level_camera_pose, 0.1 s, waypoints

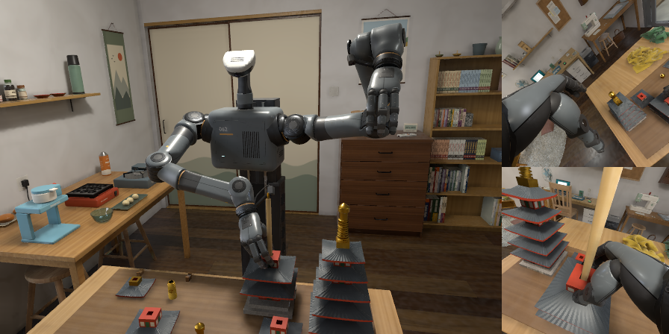R 32 522 867, 44 89 -11, -21 -1 -98, 50, tips 17 12 124, 26 78 125, 6 78 125, -14 43 56. L 291 137 795, 0 100 0, 34 0 94, 96, tips 17 13 122, 29 -106 123, 6 -107 125, -18 -107 121. Base. Camera 681, -1 28 96, 100 4 0
R508630467544589489479499402050t500500500i500500500m500500500r500500500 L573534449500600500534500594096t500500500i500500500m500500500r500500500 B500500500

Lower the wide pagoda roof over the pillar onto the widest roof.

R494622469544589489479499402064t500493500i501508500m500508500r500499504
